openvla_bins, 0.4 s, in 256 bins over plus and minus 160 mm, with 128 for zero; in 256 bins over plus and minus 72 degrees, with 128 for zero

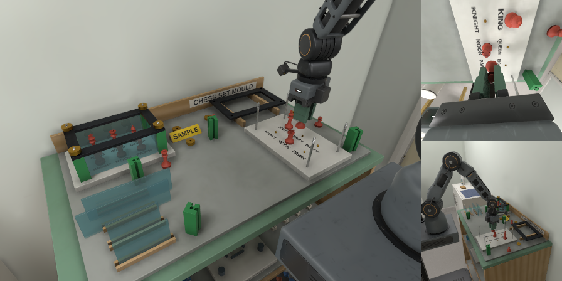R 248 -68 723, 1 81 59, 77 -38 52, 13. Base. Camera 495, -1 -81 -58

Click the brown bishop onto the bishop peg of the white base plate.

168 155 138 128 130 130 0 128 128 128
